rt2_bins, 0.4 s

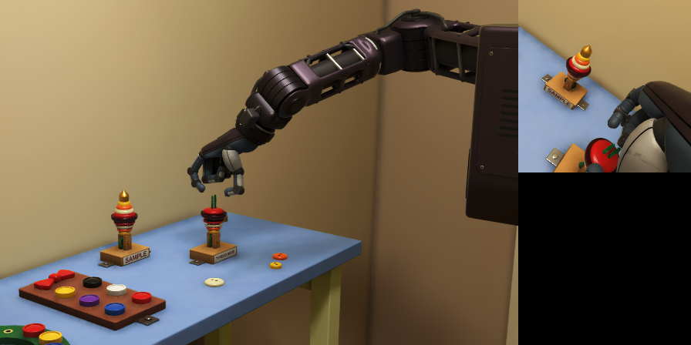R 564 -52 110, 0 19 -98, 100 2 0, 25, tips 13 13 90, 13 65 91, 5 37 57, -9 35 51, -18 34 46. Camera -170 938 424, 54 -82 -22, -83 -55 2

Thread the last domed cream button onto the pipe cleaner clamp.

0 94 171 88 127 128 114 174 128 128 129 128 128 128 128 128 130 128 128 130 128 128 130
